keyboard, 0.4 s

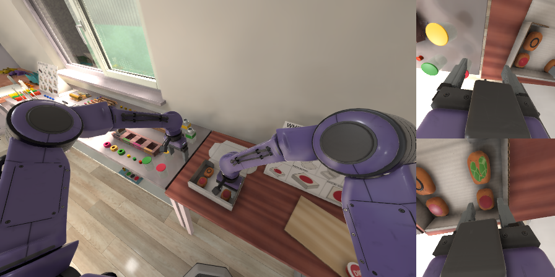R 87 611 308, 0 100 0, 87 0 -50, 52. L -148 535 458, 0 100 0, 87 0 -50, 80. Base. Camera 666, 0 68 74, 100 0 0

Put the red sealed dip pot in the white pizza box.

R> d54 r20 s22 k1 e2 j1
